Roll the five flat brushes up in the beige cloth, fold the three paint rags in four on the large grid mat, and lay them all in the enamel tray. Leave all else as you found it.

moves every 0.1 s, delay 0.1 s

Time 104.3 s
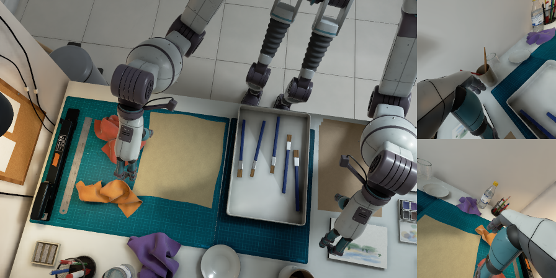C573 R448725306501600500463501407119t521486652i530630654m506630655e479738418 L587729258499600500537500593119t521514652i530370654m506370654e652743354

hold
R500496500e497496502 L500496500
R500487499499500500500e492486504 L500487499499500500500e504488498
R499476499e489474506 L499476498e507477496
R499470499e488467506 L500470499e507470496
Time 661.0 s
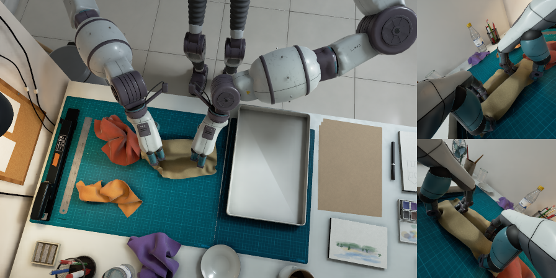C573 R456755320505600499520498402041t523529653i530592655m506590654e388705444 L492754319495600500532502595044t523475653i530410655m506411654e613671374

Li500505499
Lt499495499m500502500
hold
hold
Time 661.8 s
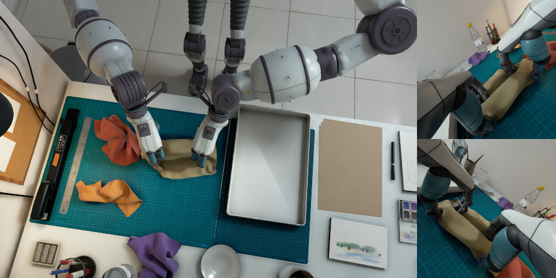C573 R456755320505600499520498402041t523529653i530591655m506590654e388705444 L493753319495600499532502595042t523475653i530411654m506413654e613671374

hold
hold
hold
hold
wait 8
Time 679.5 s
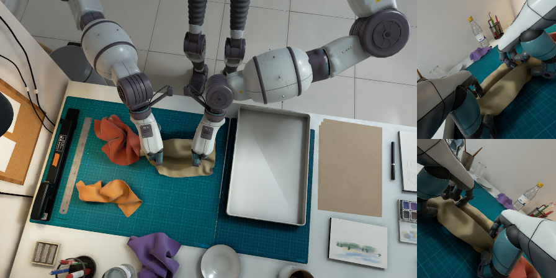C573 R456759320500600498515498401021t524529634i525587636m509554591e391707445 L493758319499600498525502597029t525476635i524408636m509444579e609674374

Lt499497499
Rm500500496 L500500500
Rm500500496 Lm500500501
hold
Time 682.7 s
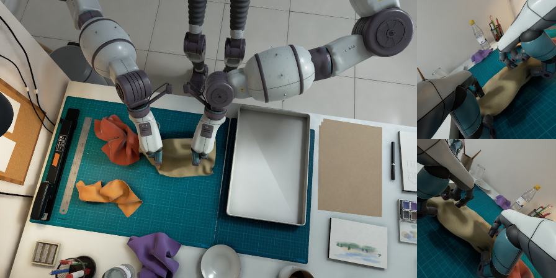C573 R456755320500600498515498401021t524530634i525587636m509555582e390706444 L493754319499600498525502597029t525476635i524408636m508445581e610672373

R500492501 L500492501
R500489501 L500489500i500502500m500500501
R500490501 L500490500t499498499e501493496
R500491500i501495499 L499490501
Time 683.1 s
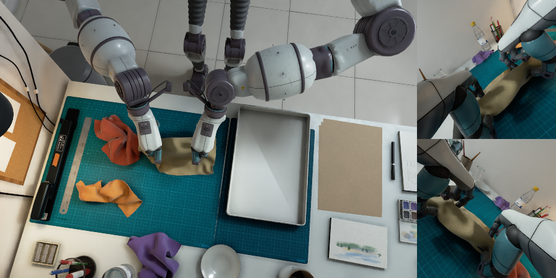C573 R456752320500600498515498401021t525530634i525587636m509555582e389706444 L493751319499600498525502597029t525476635i524408636m508445582e611671373

R500491500t500505499m500500501 L500490501m500500501
R501490503500500500500 L501489502
R502488505t500505498 L501488503500501500500
R503488506500501500500 L501488505
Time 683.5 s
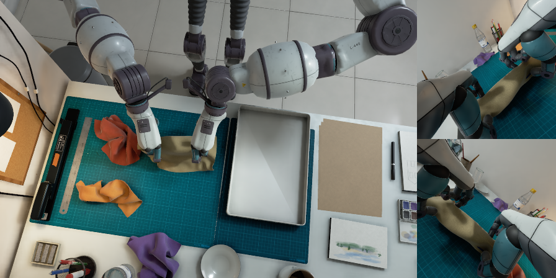C573 R456748321500600498514498401021t525530634i525587636m509555583e388705444 L493746320499600498525502597029t524476635i524408636m508445583e612669372

R503488506 L502488506
R503488507 L502488505501501500500
R503488507500500500500 L502488505
R504491510500501500500 L503491508500502499500e505493499
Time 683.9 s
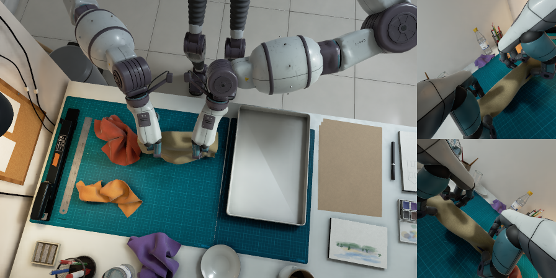C573 R457743323500600498513497401021t524530634i525587636m509555583e387705444 L494742322499600498526502597029t524476635i524408636m508445583e614667372

R504494515 L503494513e507495501
R504495517500501500500 L503495515500502500500e508496502
R504494518501502500500 L504494515500502500500
R505495518501502500500 L504494515500502500500
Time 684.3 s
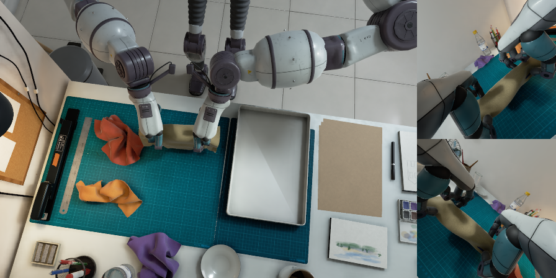C573 R458740329501600497511497401021t525530634i525587636m509555583e386705447 L495739327499600498529502596029t524476635i524408636m508445583e617665373

R505494517 L504495515501502500500
R505495517500501500500e496499508 L504495515501502500500
R505496517500502500500 L504495515500502500500
R505497518 L503497515500502500500
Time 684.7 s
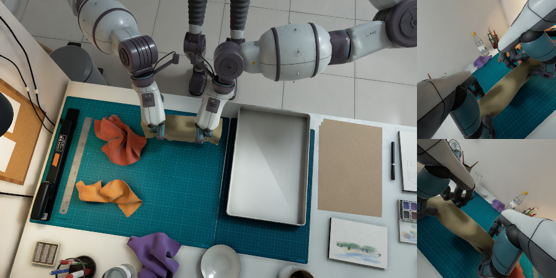C573 R460738337501600497508497400021t525530634i525587636m509555583e385706451 L497736333499600498531502595029t524476635i524408636m508445583e620665375

R505499518501501500500 L503499516500502500500
R504500518501501500500 L503500516500502500500
R504501518500501501500 L504501516m500500501e505499503
R503500518500501501500 L504501516t501496499i501503499
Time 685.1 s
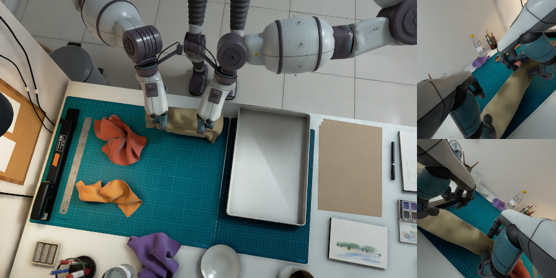C573 R462737343501600498506498400018t524531633i526585635m509555583e385707456 L498736339499600497533503594027t524475634i525409636m508445583e623665377

R504500518500501500500 L504500516500501500500t500498499i500502499m500500510
R503500514t500498501i500499501m500499510 L503501514501502500500t500495500i501505500
R502500508501501500500t499501501i500496501 Lt500496500i501505500
Lm500500502
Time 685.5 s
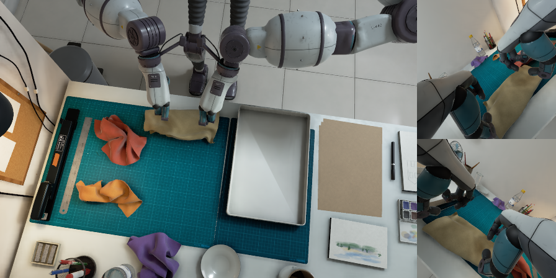C573 R463737351500600497505497400014t524534633i526582635m509554588e384707461 L500736346499600498535502594021t524471633i525413635m508446592e625665379

Rt500504500i501495500 L500500499t500498500i500505500
Rt500504500i501495500 Lt500498500i500505500
Ri500495500 L500500500t500498500i500505500
R500500501t500503500i500495500 Lt500497500i501505500
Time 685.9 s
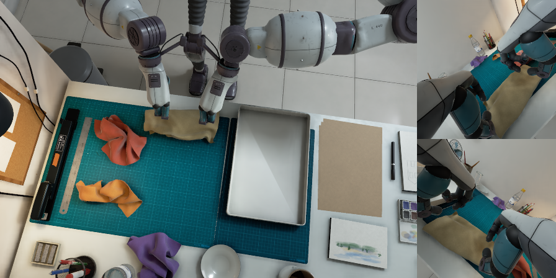C573 R463737351500600498504498400007t524537633i527575636m509554593e385707461 L500736346499600498535502594014t524467633i526420635m508446593e626665379

Ri500495500 Lt500496500i501505500
R500500500t500503500i501495500 Li501505500
Rt500504500i501495500 Lt500496500i500505500
Rt500505500i501495500 Lt500497500i500505500
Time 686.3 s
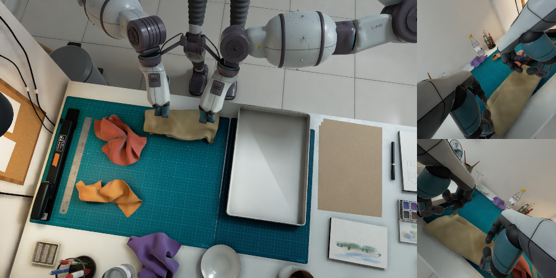C573 R463737351500600498504498400001t524540633i527569636m509554593e385707461 L500736346499600498535502594007t524464634i527426635m508446593e626665379

Rt500505500 Lt500497500i501505500
Rt500505500 Lt500496499i501505500
Rt500505500 Lt500495499i501505500
Rt500505500 Lt500495500i500504500
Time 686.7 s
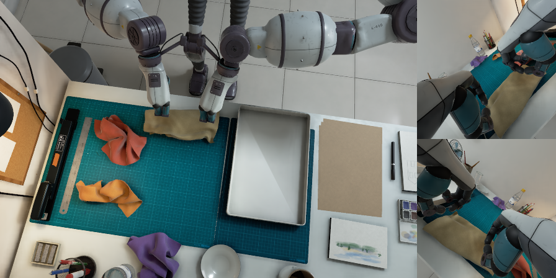C573 R463737351500600498504498400000t524546634i528565636m509554593e385707461 L500736346499600498535502594000t524459633i528432635m508446593e626665379

Rt500505500 Lt500496500
Rt500502498i500497498m500500499 L501500499499502501500i499495500
Ri500497498m500500496 L503500496497508502500
L505500493494513504500
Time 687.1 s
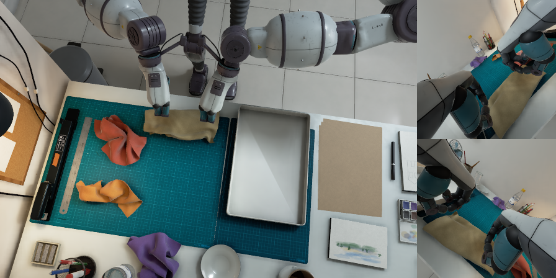C573 R463737351500600498504498400000t524549634i528566636m509554592e385708461 L500736345498600497537503593000t524455633i527432635m509446593e626665379

Rm500500496 L507499491493515505500t500502500i500497500
Rm500500496 L507499491494516505500i500497500
L507499490494516505500t500503500i500496500
L506500490493516506500i500498500e520485510
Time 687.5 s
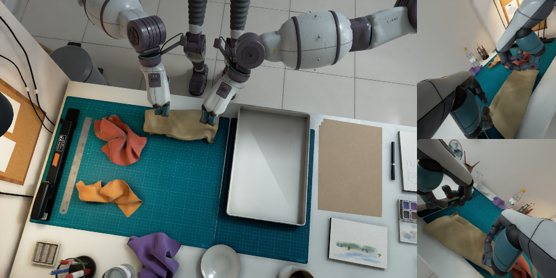C573 R463737351500600498504498400000t524548633i528565635m509554588e385707461 L502736342492599490553512584000t524456633i527428635m508446593e634661383

L506500490493516506500t500504500i499497500e518486509
L507500490494516506500t500502500
L508501490494516506500t500504500i499496500
L507500489494517506500
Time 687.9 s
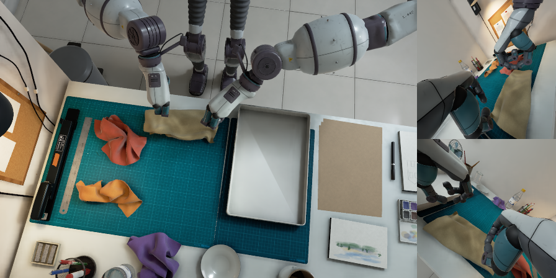C573 R463737351500600498504498400000t524548633i528565635m509554586e385708461 L504736337481597483571525566004t524459633i526424635m508446593e641656386

L508502487495517507500
L510504486497517509500
L511504485498516510500
L511504484498516510500
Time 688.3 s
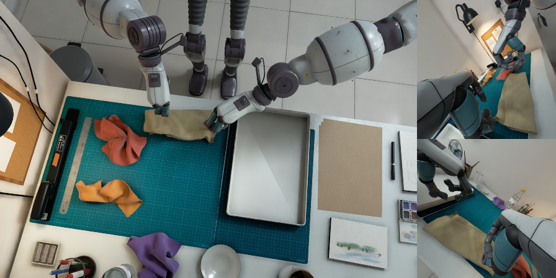C573 R463737351500600498504498400000t524548633i528565635m509554586e385708461 L507736332467593483581537546008t524462633i526422635m508446593e645651388

L510504484498517510500
L510505484498517510500
L510505484498517509500
L510505484498517509500
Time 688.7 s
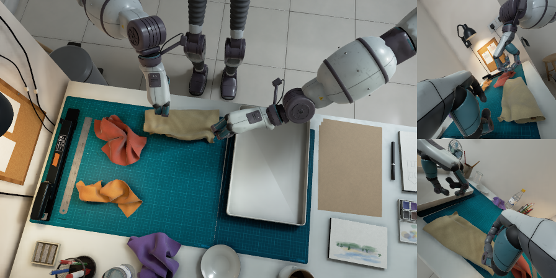C573 R463737351500600498504498400000t524548633i528565635m509554586e385708461 L510738326451586489583550524008t524462633i526421635m508446593e643644383

Ri501499499 L510504484498517509500
L510506485499516509500
L509505484499516509500
L508505486499515508500
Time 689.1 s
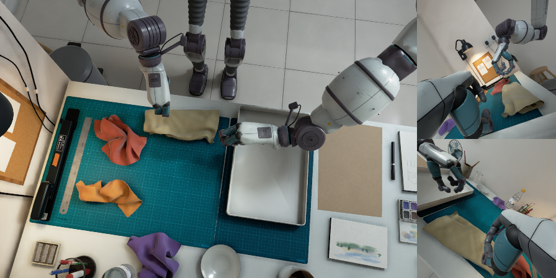C573 R463737351500600498504498400000t524548633i528565635m509554586e385708461 L514739321440580498580560506008t524462633i526421635m508446593e636645377

Ri500499500 L504504492499509504500
L501502497
hold
Ri500498499
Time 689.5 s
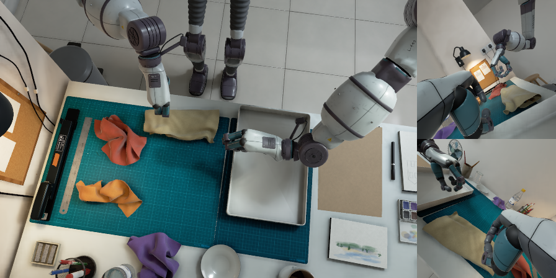C573 R463737351500600498504498400000t524549633i528565635m509554586e385708461 L515740317435575505575566494008t524462633i526421635m508446593e630648373

Ri500499499 L498500502500498499500t500502500i500499500
R497501499t500499500i499502500m500500502 L495498506501492496500t500503500i500497500
R495500499i499504500m500500505 L493496511502487493500t500501500i500499500
R495500500t501495500i499508500m500500507 L493494514502484492500t500504501i500496500
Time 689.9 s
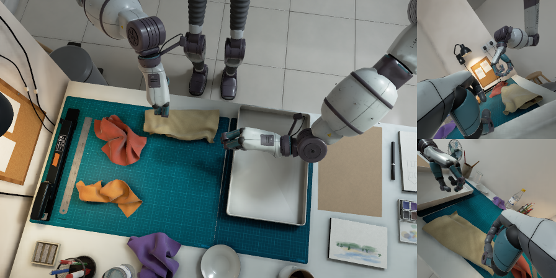C573 R463737351500600498504498400000t524548633i528566635m509554586e384707461 L515740318436577503577564498010t524463633i526420635m508446593e632647374

R495500501501500499500t500498500i499504500m500499504 L493494515502483492500t500502500i500498500
R495501500t500495500i499505500m500500502 L493495515502483492500t500505501i499495500
R494501499t500498500 L492495514502483492500t500502500i499499500
R494501499t500495500i499505500 L492496513502483492500t500504500i499496500
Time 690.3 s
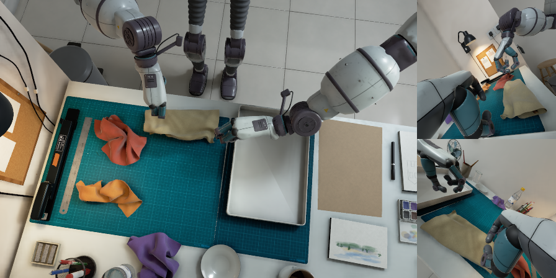C573 R461737351501600499504499400000t524545633i527572635m509554592e383706462 L512738323446584492582554518015t524467633i526417635m508446593e641644381

R494500500t500498500i500502500 L492495513502483492500t500502500i500498500
R495500500t500495500i499504500 L492495514502484491500t500505500i499495500
R495501500501500499500t500498500i500502500 L492495514502484491500t500502500i500499500
R495501499t500495501i499505500 L492495513501483492500t500504500i499496500
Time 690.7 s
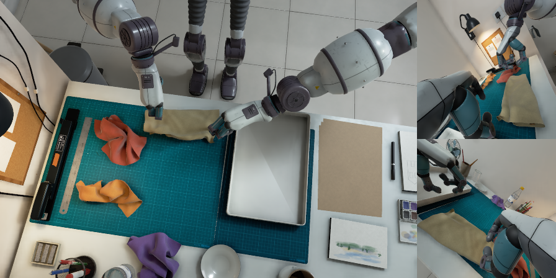C573 R458738351501600499504499400005t524540633i526577635m509554593e381705463 L509736329462591484581541542022t524471633i525412636m508446593e646648388

R495501499t500498501i500502500 L493497512502483492500t500501500i500499500
R495501499t500495500i499504500 L493499511504483494500t500505501i499495501
R495501499t500498500i500501500 L493500510505484496500t500502500i500499500
R495502499t500495500i499504500 L494503510505483497500t500504503i499496503
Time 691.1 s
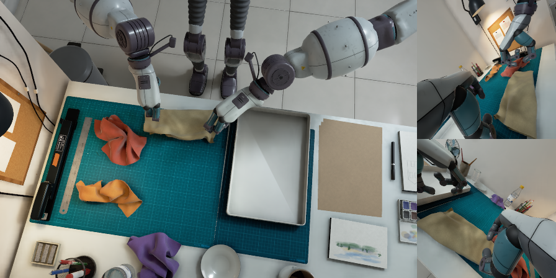C573 R456738350502600500504500400011t524536633i526581635m509554593e380704463 L507736334475595481572531562027t524475634i524409636m508446593e645658393

R496502500t500498500i500502500 L495502509505483497500t500502502i500498502
R496502500500501500500t500495500i499505500 L494502510506483497500t496505508i499495507
R496501499t500498500i500502500 L494502510506484497500t498503503i499498503e484515495
R495502499t500495500i499504500 L493503510506484497500t497505507i498497506e483515493
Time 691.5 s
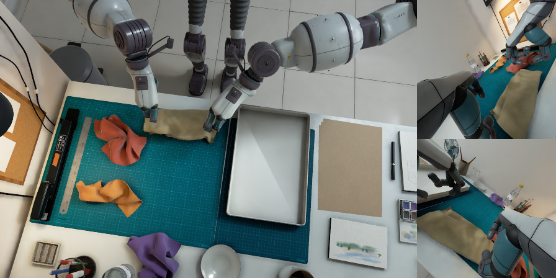C573 R455739350502600500504500400016t524532633i525584635m509554593e379704464 L505737337482597484558523578032t523478637i524405640m508446593e641667394

R495502499500500499500t500498500i500502500 L494503509506483497500t500501502i499499502
R496503500t500495500i499505500 L494504510507483496500t499504507i499496507
R496501499t501498500i500502500 L494502509506484496500t500501502i500499501
R496501499t500495501i499504500 L493502509506484496500t500503506i499496506
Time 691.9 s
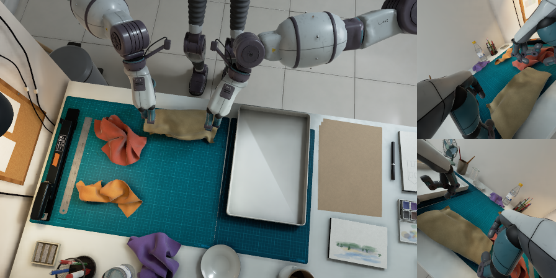C573 R453739350503600500503500400022t524528633i525588635m509554593e378703465 L503738342489599490539513591038t521482644i522402646m508446593e634673391

R495502499500501500500t500498500i500501499 L494503509506483497500t501501502i500499502e475516491
R495502499500501499500t499495504i499504503 L494503509506483497500t501503505i500497506
R496502500t497493509i498507509 L495503508506486496500t501506504i500495504
Rt496491514i497508513 L496502505504492497500t498509504i500490504
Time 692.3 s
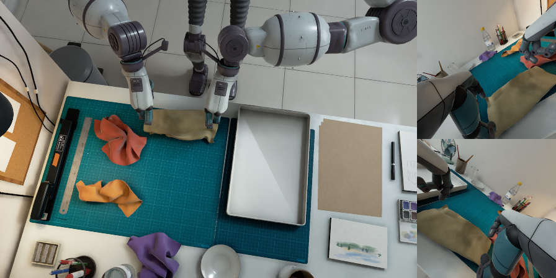C573 R451740349504600500502500400030t524523636i524593637m509554593e377703466 L501739346495600498514502599044t522486650i522397652m508446593e625680389

Rt498492514i498506514 Lt499509502i500491501
Rt501492510i499509510 Lt503507501
Rt503488506i500511506 Lt502504500
Rt500490503i500510502 Lt500502500
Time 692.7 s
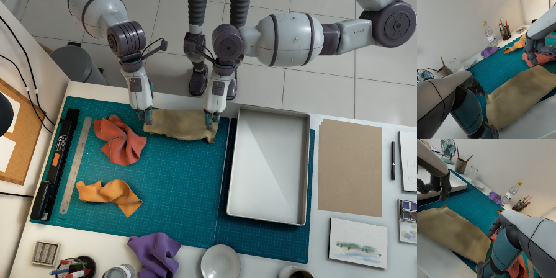C573 R451740349504600500502500400048t522511652i521606654m509554593e377702466 L501739347497600500510500600059t523496653i522387654m508446593e621682387

Rt500494500
Rt499498500 L499500500
L499500499
hold
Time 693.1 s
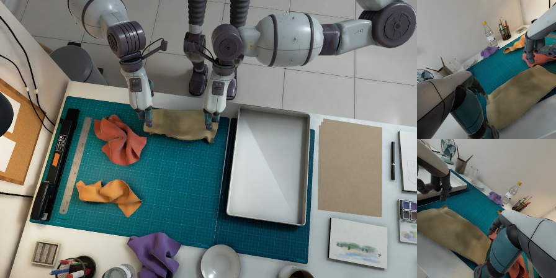C573 R450740349504600500502500400060t522503653i521613655m509554593e377702466 L500739347497600500510500600061t522498653i522387654m508446593e621682387

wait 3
Lt499502500i501496500m500500508
Lt499508500i504491500m498490532
Lt500513500i507487500m497459555
Lt500512499i507488499m497433550
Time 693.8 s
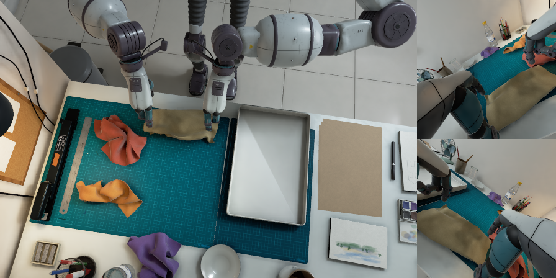C573 R451740349504600500503500400060t522503654i521613655m509554593e377702466 L500739347497600500510500599063t521499653i522385654m509446598e621682387

Lt500508499m499441527
Lm501462506
Lm501484500
hold
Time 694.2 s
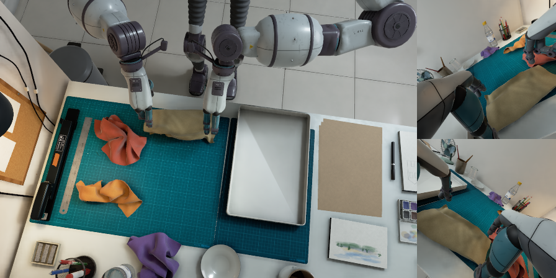C573 R450740349504600500502500400060t522503654i521613655m509554593e377702466 L500739347497600500510500599115t521512652i530373654m505381655e621682387

hold
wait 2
Rt500497500i501503500m499500507
Rt500492500i504509500m498506528
Rt500487499i507513499m497535552
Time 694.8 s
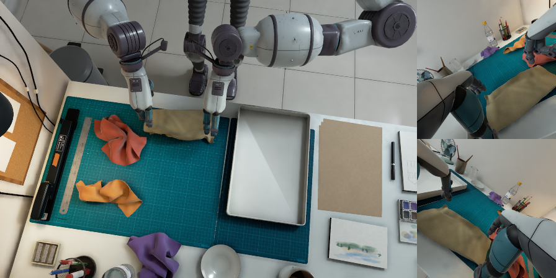C573 R451740349504600500502500400061t522502654i521614655m508554594e377702466 L500739347497600500510500599119t521513652i530373654m506370655e621682387

Rt500487498i507509499m499562552
Rt500491498i503504500m500567531
Ri502504499m499544509
Rm499520500
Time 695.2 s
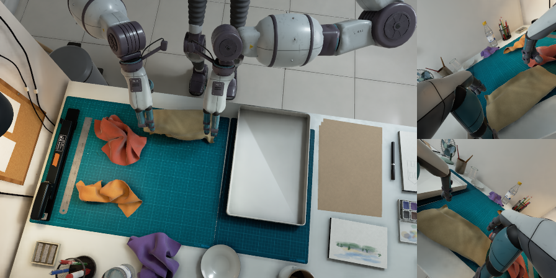C573 R451740349504600500503500400102t521489652i529626654m507599652e377702466 L500739347497600500510500600119t521513652i530373654m506370655e621682387

hold
hold
Rm500501500
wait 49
R500503499t500504502i500502500m500498500 L500503500t500498501i501500500m500503500
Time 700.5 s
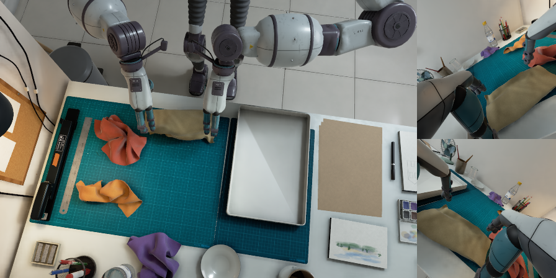C573 R451740349504600500503500400119t521486652i530624655m506630655e377702466 L500739347497600500510500599119t521513652i530373654m506370655e621682387

R500506498499500501500t500506502i500500499m500495500 L500507500499500500500t500495501i500501500m500501499
R500508498498500501500t500508502i500498500 L500509500i500503500m500504500
R500507498i500496500m500495500 L500508499t500496501i500498499m499500500
R500507498498500500500t500504500i500496500m500493500 L500507499499500499500t500493502i500498500m500502501
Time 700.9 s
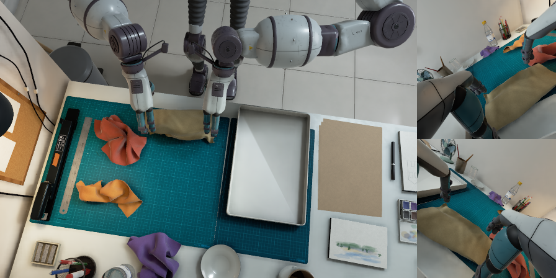C573 R450743349503600499502498400111t521493654i530623655m506626655e378703467 L500742347497600500510501599111t521508653i530380656m506373654e621683388

R500508498t500504500i500495500 L500508499t500496500i500495498m500503500
R500508498499500500500t500506500i500493500m500493500 L499508500t500496500i500500499m500504500
R500507498498500501500t500509500i500495500m500495500 L500507500499500500500t500499499i500505499m500505500
R501507498t500509500i500494500m500493500 L500507500t500497500i500508500m500507500
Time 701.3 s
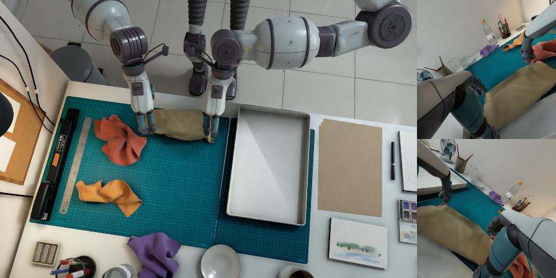C573 R450746348503600497503497400097t522499654i529616655m506618655e379704468 L500745346498600499510501599105t521503654i530378655m506376655e620684389

R501508499t500508500i500497500 L500508499t500497500i500503500m500505500e499500500
R500508498t500501500i500497500m500495500 L500508499t500496500i500503500m500504500
R499509498t500501500i500497500m500495500 L500508498t500500499i500499500m500499500
R499509499501500500500t500501500i500497500m500495500 L500510500t500497500i500503500m500501500
